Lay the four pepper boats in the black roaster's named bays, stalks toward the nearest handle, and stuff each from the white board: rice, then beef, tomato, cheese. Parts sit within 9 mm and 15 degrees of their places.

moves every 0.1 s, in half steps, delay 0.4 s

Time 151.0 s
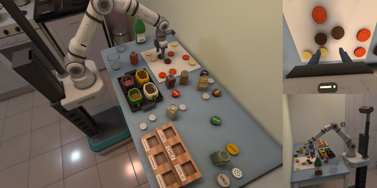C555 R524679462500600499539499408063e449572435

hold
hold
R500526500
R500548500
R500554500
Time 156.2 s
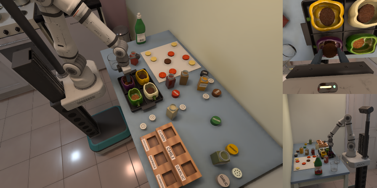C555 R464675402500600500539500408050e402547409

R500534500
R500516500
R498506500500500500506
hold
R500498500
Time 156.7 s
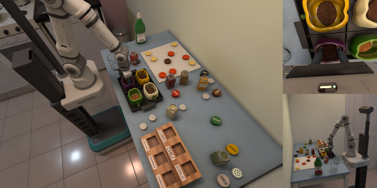C555 R464686402500600500539500408050e413549408

hold
hold
R500500500
hold
hold
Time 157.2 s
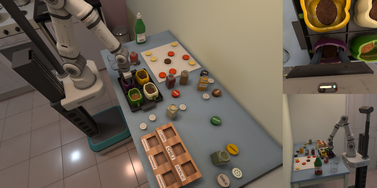C555 R464686402500600500539500408056e413549408

R500480500
R500462500
R498452500
R504456503
R527462519
R554468538
R574478553
R583486559500502500500
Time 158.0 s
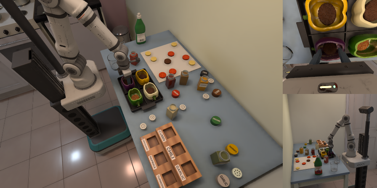C555 R464680402500600500539500408056e407548409

R587492562
R587496562500500500507
R584498563
R587498562
R587500562502502498500
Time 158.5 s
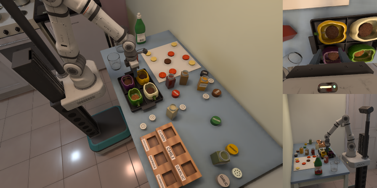C555 R478673412500600500539500408056e411549411

R585506561
R585512561
R585514561
R585516561
R585518561
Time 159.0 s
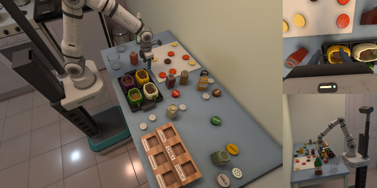C555 R500672428500600500538500408063e428555418

R585520561500502500500
R581522559
R568526550
R552526538500500498500
R529516521
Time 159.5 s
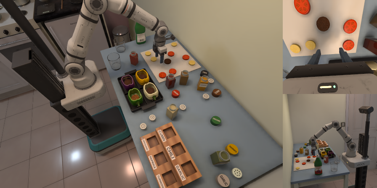C555 R524677446499600500538500407063e449570428

R509506506
hold
hold
R500500500
hold
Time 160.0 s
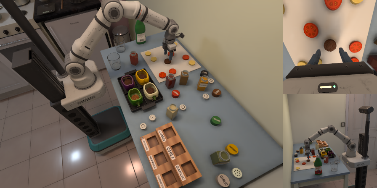C555 R538682456499600500537500407063e458580433

hold
hold
R502524498
R502546498
R502554498
R500540498500500500497
